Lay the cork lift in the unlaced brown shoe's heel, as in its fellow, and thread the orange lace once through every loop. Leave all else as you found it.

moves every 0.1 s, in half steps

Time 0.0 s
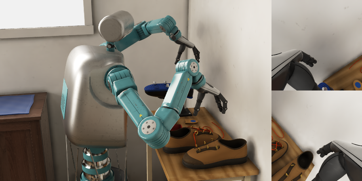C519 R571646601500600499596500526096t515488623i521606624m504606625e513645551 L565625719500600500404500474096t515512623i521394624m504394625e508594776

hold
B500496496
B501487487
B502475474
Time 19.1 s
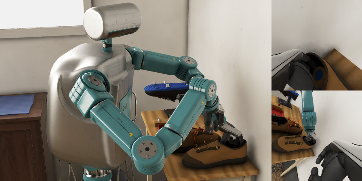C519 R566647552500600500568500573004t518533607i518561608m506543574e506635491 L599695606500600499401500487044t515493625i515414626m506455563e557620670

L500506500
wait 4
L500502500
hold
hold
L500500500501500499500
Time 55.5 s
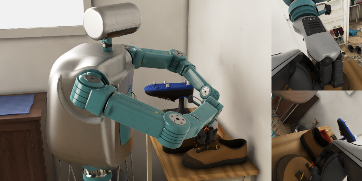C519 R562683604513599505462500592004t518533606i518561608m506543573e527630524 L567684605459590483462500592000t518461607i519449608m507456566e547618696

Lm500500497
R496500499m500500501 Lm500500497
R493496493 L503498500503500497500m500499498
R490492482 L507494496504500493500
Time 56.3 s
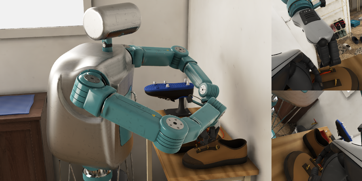C519 R564678592515598509463497593004t518533606i518561608m506543574e524629514 L571682603476597492464499593000t518461607i519449608m507455563e550613694

R550482423516504493500 L524484485516502468500e519458476
R556486423517506492500 L524484485514504466500e517462475
R554488427516504493500 L524484485516504465500
R552490435514504494500 L524486485517504466500
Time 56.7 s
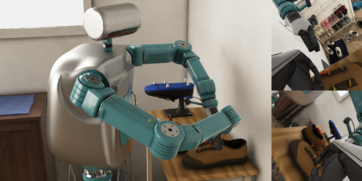C519 R576675577520596520465488593004t518533606i518561608m506543574e520630506 L577679601500600503466497594000t518461607i519449608m507455563e553606689

R540492449511504494500 L523490486514504469500
R526494466507502496500e497494491 L521492487513502470500
R513496482 L516498490510502476500
R507498493501500499500 L511504494507502485500
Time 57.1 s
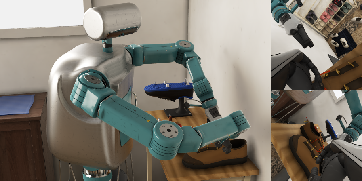C519 R581674571523594524466484593004t518533606i518561608m506543574e519630505 L582677598519597511467495594000t518461607i519449608m507455563e555604684

L506510497504502493500
L501510499
L500506500
hold
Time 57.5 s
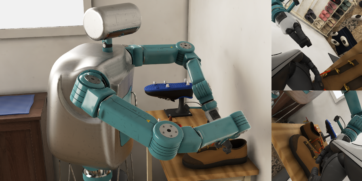C519 R581674571523594525466484593004t518533606i518561608m506543574e519630505 L582679598521597513467495594000t518461607i519449608m507455563e556606683

hold
L496508507490504507500
L490512513483508514500
L490512513486506511500
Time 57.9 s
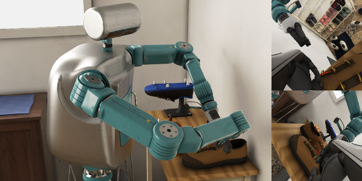C519 R581674571523594525466484593004t518533606i518561608m506543574e519630505 L581680600516599505470500596000t518461607i519449608m507455563e554607686

L491508503
L493508496
L494506497
L494506500
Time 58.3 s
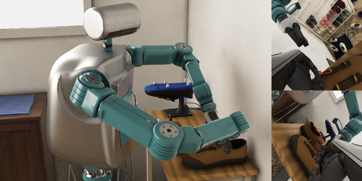C519 R581674571523594525466484593004t518533606i518561608m506543574e519630505 L580682599515599504471501596000t518461607i519449608m507455563e554608687

L493506499
L492508497
L492510497501500501500
L492512497500500506500
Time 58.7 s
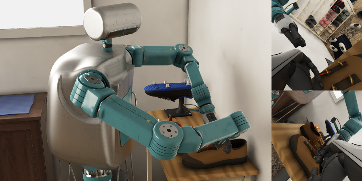C519 R581674571523594525466484593004t518533606i518561608m506543574e519630505 L578684599514599504471500596000t518461607i519449608m507455563e554609687

L492512497497500511500
L490510498496500513500
L490508498496500513500
L492506497497500508500
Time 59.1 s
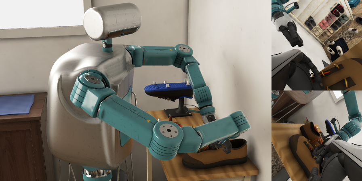C519 R581674571523594525466484593004t518533606i518561608m506543574e519630505 L576686598505600501471500596000t518461607i519449608m507455563e554610686

L494504497
hold
hold
hold
R491508508500498497500
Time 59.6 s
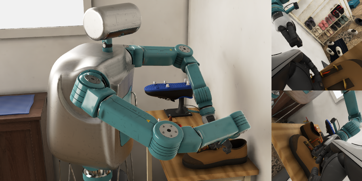C519 R581674571523594525466484593004t518533606i518561608m506543574e519630505 L575686598505600501471500596000t518461607i519449608m507455563e554610686

R481516521501496493500
R467530538504492487500
R456540552504488482500
R451542562507488482500
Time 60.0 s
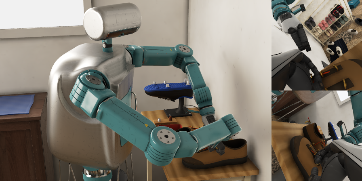C519 R575680578529591528460485590004t518533606i518561608m506543574e516635504 L575686598505600501471500596000t518461607i519449608m507455563e554610686

R456536566509490486500
R464528566
R475522563506500500500e503516525
R488516551507502504500
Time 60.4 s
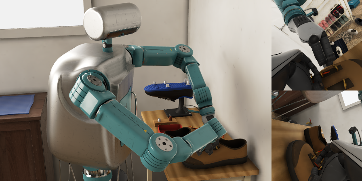C519 R568686592533588533455484588004t518533606i518561608m506543574e515641508 L575686598505600501471500596000t518461607i519449608m507455563e554610686

R500512537
R508510523503500503500
R514508511
R514506506
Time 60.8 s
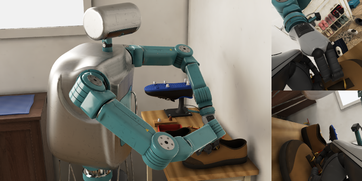C519 R569688598531588536456480588004t518533606i518561608m506543574e516642513 L575686598505600501471500596000t518461607i519449608m507455563e554610686

R508504503
R504502501
hold
hold
Rt500503500i500497500
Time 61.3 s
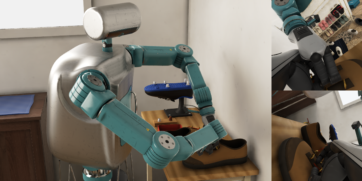C519 R570688598532588536456480588004t518533606i518561608m506543574e517642514 L575686598505600501471500596000t518461607i519449608m507455563e554610686

R501502501t500505500i500495500
Ri500495500
R501502499i500495500
Ri501495500
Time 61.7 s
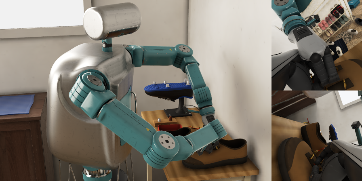C519 R570688599532588536456480588000t518538606i519556608m506543574e517642514 L575686598505600501471500596000t518461607i519449608m507455563e554610686

Rt500501500
Rt500502500i501496500
Rt500503500i500496500
Rt500504500i500496500
Rt500505499i500496499
Rt500501499i500499500
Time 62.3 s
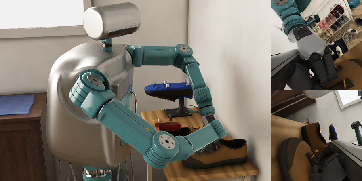C519 R570688598532588535456480588000t518539607i519552608m506543574e517642514 L575686598505600501471500596000t518461607i519449608m507455563e554610686

Rt500503497i500497498m500500499
Rt501505496i501495497m500500497
Rt501507496i501494497 Lt500494496i501505496
Rm500500497 Lt500499498i500499498m500501504
Rm500500497 Lt500504499i499493499m499501509
Rm500500497 Lt500506500i499491500m499501506
Rm500500497 Lt500506501i499492501m500500503
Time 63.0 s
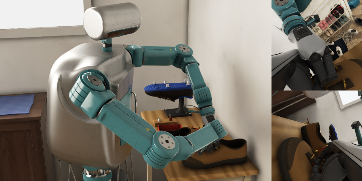C519 R570688598532588536456480588000t518539607i519551608m506543569e517642514 L575686598505600501471500596000t518464606i518443607m506457570e554610686

Rm500500497 Li500496500m500500502
Rm500500497 Lt500501500i500499500
Rm500500497 Lm500500502
Rm500500497 L500498500m500500502
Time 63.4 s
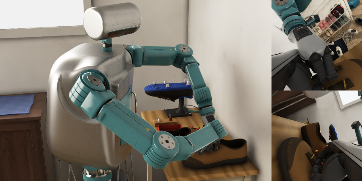C519 R570688598532588536456480588000t518539607i519551608m506543566e517642514 L575686598505600501471500596004t518467606i518439608m506457572e554610686

R500498500m500501498 L500492500m500500502
R499492501499500501500m500501498 L500486500499500501500
R496486501497502503500m500501499 L499478499499500504500e503478500
R486484500493504504500t501505498i501496498m500501499 L492478500498502510500
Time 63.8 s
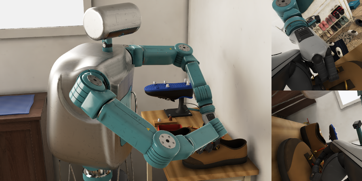C519 R569687598531589534457481588000t518539607i519551608m506544563e517642514 L575683598504600500471501596004t518467606i518439608m506457574e554608687

R476488496489506508500t500504498i500497498m500500501 L482488498497504520500
R465490495483510514500m500500502 L475496497494506528500
R456498495477514520500i501496498 L469502494493508532500
R456500495474514520500t501505497e513468490 L466506494491508534500
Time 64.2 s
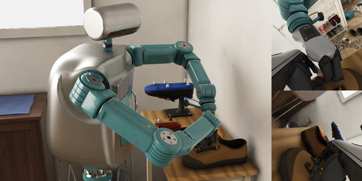C519 R562685597525595521465488593000t517539607i519552608m506545564e518638510 L569682597486599497475499597004t518467606i518439608m506457574e554607686

R456500495477514520500t501506497i501495497e514470497 L466508494491508534500
R463500497480512517500m500500499 L468508495493506530500
R472500497484508513500t501507496i501494496 L470510495494504523500
R484500498491504508500 L476514496497502514500
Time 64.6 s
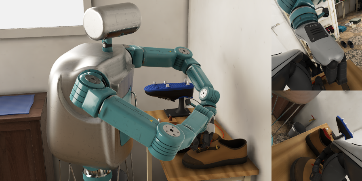C519 R554686595515599505473499596000t517539607i519552608m506545564e521633510 L562683596466594493479500598004t518467606i518439608m506457574e553614686

Rt501505497i501496497m500500499 L480516497
R497500500t501504498i501497498m500500501 L486512497
L490510498
R500500500t500504498m500500502 L494506500
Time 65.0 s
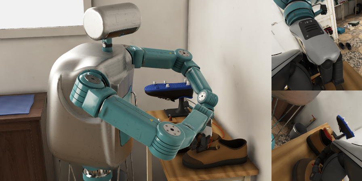C519 R553686595513599504474499597000t518539607i520552608m506545564e521632510 L559686595463593493480500598004t518467606i518439608m506457574e553615686

Rm500500502
hold
hold
L500502500t500496500i500505500
Rm500499501
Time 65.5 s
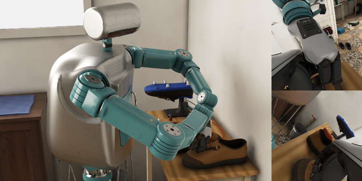C519 R553686595513599504474499597000t518539607i520552608m506545566e521633510 L558686595463593493480499598003t518466606i518440608m506457574e553616686

Li501505500
Lt500498500i501505500
Li501505500
Lt500498500i500505500
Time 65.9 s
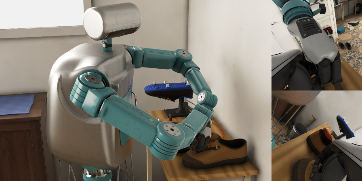C519 R553686595513599504474499597000t518539607i520552608m506544567e521633510 L558687595463593493480499598000t518462606i519446608m506457574e553616686

Lt500498500i501505499
Lt500496500i501505498
Lt500495499i501505498
Lt500495499
Lt500498498i500503498
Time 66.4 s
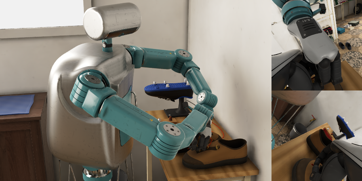C519 R553686595513599504474499597000t518539607i520552608m506544567e521633510 L558687595463593493480499598000t518461608i520449609m506457574e553616686

Lt500495497i500505496m500500498
Lt500493496i501507495m500500497
Rt500503498i500498498m500500501 Lm500500497
Rt500499499i499502499m500500503 Lm500500497
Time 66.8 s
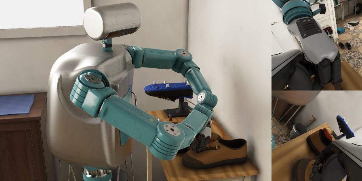C519 R553686595513599504474499597000t518539607i519552608m506544567e521633510 L558687595463593493480499598000t518460606i519450608m506457571e553616686

Rt500495500i499507500m500500506 Lm500500497
Rt500494500i499508500m500500502 Lm500500497
Rm500500502 Lm500500497
Rm500500502 Lm500500497
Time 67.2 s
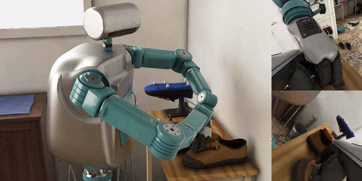C519 R553686595513599504474499597003t517534606i518560608m506543571e521633510 L558687595463593493480499598000t518460606i519450608m506456567e553616686

R497500500 Lm500500497
R494500500m500500502 Lm500500497
R492496494 L501500501499502499500m500499498
R489492483 L503498503499502493500m500499498
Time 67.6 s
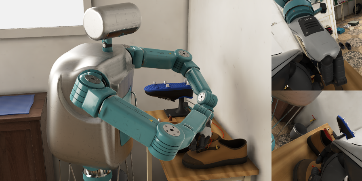C519 R552685595513599504474499597004t517533606i518561608m506543574e520633509 L558687596464593493480500598000t518460606i519450608m507456564e553616686

R490486473500502497500 L506494506499502487500
R496480465497506494500 L508488509500504480500
R505480462497512491500 L511486511500506475500e500468511
R514482463496518487500 L514486514500506469500e498464516
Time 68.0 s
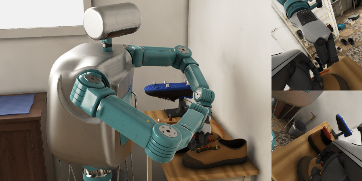C519 R552681587518598502480502598004t517533606i518561608m506543574e517630502 L561684598479598493484503599000t518460606i519450608m507455563e553612688

R522484468495522483500 L515484516499508467500e497466517
R524488473493526482500 L515484516497508466500
R524490476493526482500 L517484517499508465500
R524488476493526482500 L514484517500506466500
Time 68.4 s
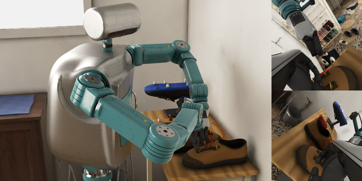C519 R558679581530595493499508600004t517533606i518561608m506543574e515628497 L565681601503600493490507599000t518460606i519450608m507455563e551606692

R524488479493524482500 L514486517499506467500
R523490480495522483500 L515486516499508467500
R517494483496518487500 L515488516499508467500
R511496489497512491500 L513494513499506470500
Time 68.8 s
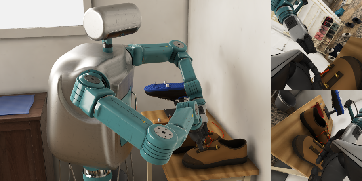C519 R562677577538591485514511598004t517533606i518561608m506543574e514628495 L569678604526596491497510599000t518460606i519450608m507455563e548607698

R506498494497506494500 L510500510499504479500
L507506507500502486500
L504508504
L500510500500500497500
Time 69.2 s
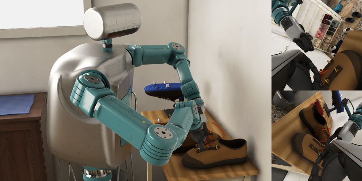C519 R563676576540590483516511598004t518533606i518561608m506543574e514628495 L571679606534594491500510599000t518460606i519450608m507455563e546610701

hold
L500504500
hold
hold
hold
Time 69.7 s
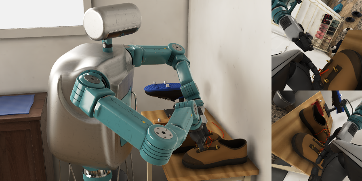C519 R563676577540590483516511598004t518533606i518561608m506543574e514628495 L571680605534593491500510599000t518460606i519450608m507455563e546611701

L499500499501506501500
L497502497501514501500
L497502494504526501500
L497502494506532503500
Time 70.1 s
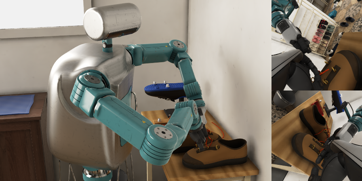C519 R563676577540590483516511598004t518533606i518561608m506543574e514628495 L570681605532594488513508599000t518460606i519450608m507455563e548607698

L499500493504532504500e527426454
L503502494506528503500e520450461
L504502496504528501500
L500502494506534503500
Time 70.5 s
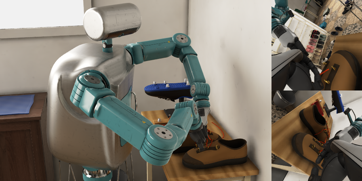C519 R563676576540590483516511598004t517533606i518561608m506543574e514628495 L570681603527595485533505594000t518460606i519450608m507455563e552598691

L496502493504536504500
L496504493504534504500
L497506494503526503500
L496506496501516501500
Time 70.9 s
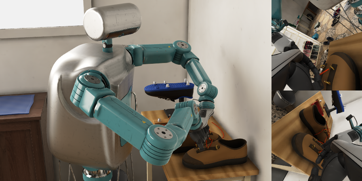C519 R563676577540590483516511598004t517533606i518561608m506543574e514628495 L569682602521596482553504585000t518460606i519450608m507455563e552606691

L497506497500508500500
hold
hold
hold
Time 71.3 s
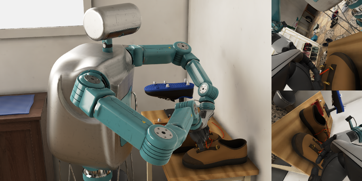C519 R563676577540590483516511598004t517533606i518561608m506543574e514628495 L569683602521596482554504584000t518460606i519450608m507455563e553607690

L497502500507502499500
L497504500511504497500e510480479
L496506499
L496506501503502500500
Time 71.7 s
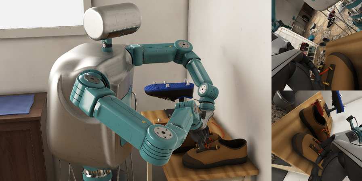C519 R563676576540590483516511598004t518533606i518561608m506543574e514628495 L568683602522597486556499583000t518460606i519450608m507455563e554605687

L494508503
L493506501
L492508500
L491508503
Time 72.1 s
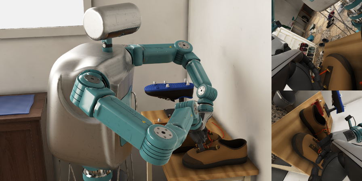C519 R563676577540590483516511598004t517533606i518561608m506543574e513628495 L567685602522597486556499583000t518460606i519450608m507455563e554606688

L493510504501500504500
L494510503503500509500
L493510501506500511500
L493512501506500511500t500495497
